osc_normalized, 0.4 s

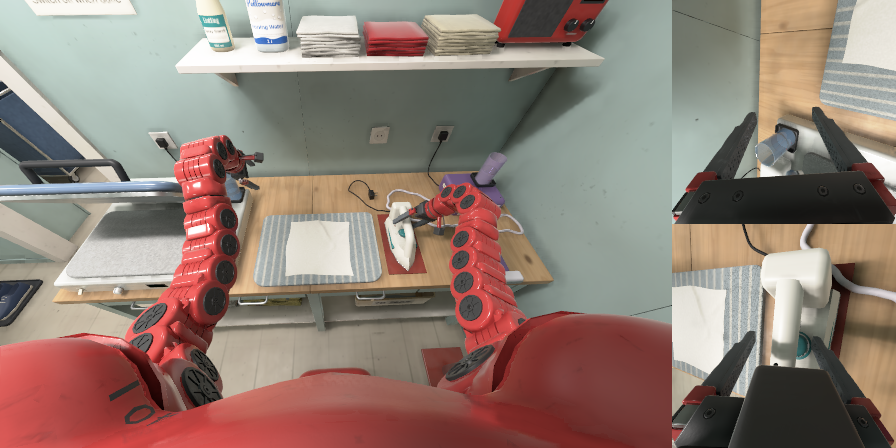R 674 -298 110, 26 40 -88, -1 -91 -41, 79. L 790 265 278, 54 -7 -84, -83 -19 -52, 78. Camera 159 -4 822, 59 -3 -80, -4 -100 0

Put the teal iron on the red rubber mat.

[-0.088, -0.129, 0.408, 0.000, 0.000, 0.000, -0.96, -0.002, 0.003, 0.001, 0.000, 0.000, 0.000, -0.94]
